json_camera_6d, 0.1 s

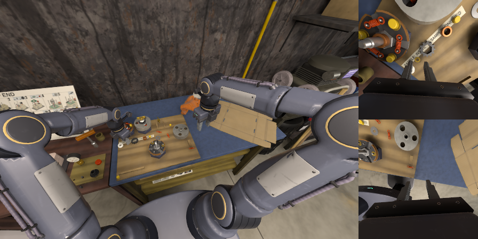R 115 30 591, -1 67 74, 85 -39 36, 40. L -311 124 721, 0 67 74, 83 42 -38, 29. Base. Camera 666, 0 -67 -74
{"right": {"position": [0.115, 0.030, 0.591], "rotation": [-0.524, -0.634, 0.569, 0.852, -0.386, 0.355], "gripper": 0.040}, "left": {"position": [-0.311, 0.124, 0.721], "rotation": [0.565, -0.611, 0.554, 0.825, 0.418, -0.380], "gripper": 0.029}, "base": [0.000, 0.000, 0.000]}

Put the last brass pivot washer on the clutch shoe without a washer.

{"right": {"position": [0.128, 0.032, 0.593], "rotation": [-0.514, -0.634, 0.578, 0.858, -0.383, 0.343], "gripper": 0.040}, "left": {"position": [-0.311, 0.124, 0.720], "rotation": [0.563, -0.613, 0.555, 0.826, 0.417, -0.378], "gripper": 0.029}, "base": [0.000, 0.000, 0.000]}
